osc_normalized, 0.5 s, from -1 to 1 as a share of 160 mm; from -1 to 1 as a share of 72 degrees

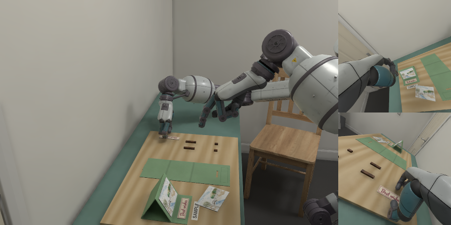R 866 -291 27, 1 3 -100, 31 95 3, 22, tips 24 29 134, 25 87 135, 9 55 93. L 714 245 335, 0 0 -100, -100 0 0, 0, tips 44 -96 117, 40 -136 150, 7 -50 80. Camera 938 1025 719, -6 -92 -40, -100 7 -1

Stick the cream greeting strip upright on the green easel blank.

[0.001, 0.002, -0.079, 0.000, 0.000, 0.000, 0.64, 0.000, 0.000, 0.000, 0.000, 0.000, 0.000, -0.007, 0.000, -0.001, 0.000, 0.001, 0.000, 0.000, 0.000, 0.000, 1.00, 0.000, 0.000, 0.000, 0.000, 0.000, 0.000, 0.000, 0.000, 0.000]
